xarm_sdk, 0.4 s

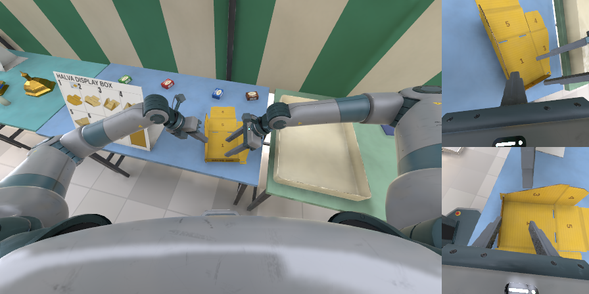R 459 -38 72, 2 60 -80, 100 -8 -3, 68. L 485 68 94, 15 -47 -87, -25 -87 43, 0. Base. Head -1 59. Camera 122 -1 644, 51 0 -86, -1 -100 0
right.set_servo_cartesian([458.5, -37.6, 72.1, -177.8, -36.7, 84.0])
right.set_gripper_position(454)
left.set_servo_cartesian([484.6, 67.9, 93.6, 153.6, -14.3, -9.1])
left.set_gripper_position(0)
base.move(0.0, 0.0, 0.0)
head.move(-0.5, 59.4)

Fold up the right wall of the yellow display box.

right.set_servo_cartesian([469.1, -72.0, 71.4, -175.6, -30.5, 66.3])
right.set_gripper_position(355)
left.set_servo_cartesian([474.4, 32.5, 92.2, 158.4, -25.5, -24.1])
left.set_gripper_position(2)
base.move(0.0, 0.1, 0.0)
